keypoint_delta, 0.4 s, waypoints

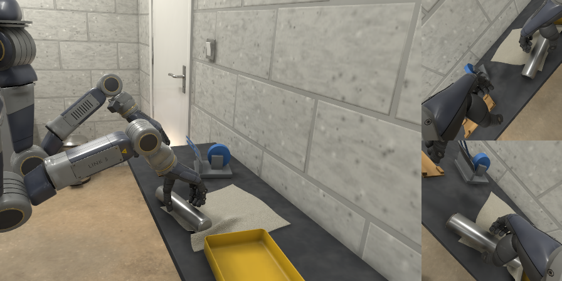R -58 445 784, 0 100 0, 80 0 60, 54, tips 15 14 125, 21 83 126, 4 83 125, -12 84 122, -28 86 109. L -174 383 973, 0 100 0, -100 0 -10, 62, tips 15 -8 125, 21 -85 126, 4 -85 125, -12 -86 122, -28 -88 110. Base. Camera 483, 1 32 95, 100 -5 0

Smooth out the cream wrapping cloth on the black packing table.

R500514500496500498503500503t500496500i500501500m500500500r500501500l500500500 L500500500495500500504500501t500500500i500500500m500500500r500500500l500500500 B500500500
